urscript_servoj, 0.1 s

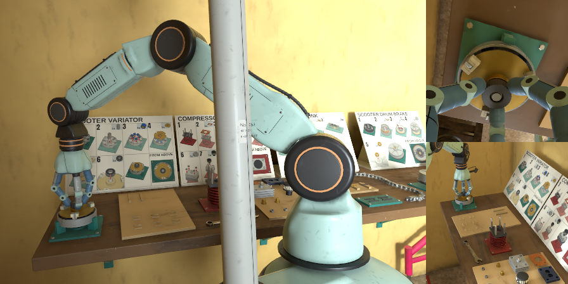R joints -44 42 73 -8 59 161, 421 423 80, 1 0 -100, -39 -92 0, 27, tips 0 -22 146, 18 11 146, -18 11 146. Torso joints 254. Base. Camera -444 421 411, 88 -42 -20, -43 -90 1
servoj([-0.7735, 0.7253, 1.2818, -0.1340, 1.0229, 2.8129])
rq_move(206)
set_thumb([0.000, -0.022, 0.146])
set_index([0.018, 0.011, 0.146])
set_middle([-0.018, 0.011, 0.146])
set_torso([0.254])
set_base([0.000, 0.000, 0.0000])

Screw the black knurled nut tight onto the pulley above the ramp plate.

servoj([-0.7732, 0.7253, 1.2819, -0.1332, 1.0227, 2.7523])
rq_move(196)
set_thumb([0.000, -0.025, 0.146])
set_index([0.021, 0.012, 0.146])
set_middle([-0.021, 0.012, 0.146])
set_base([0.000, 0.000, -0.0001])
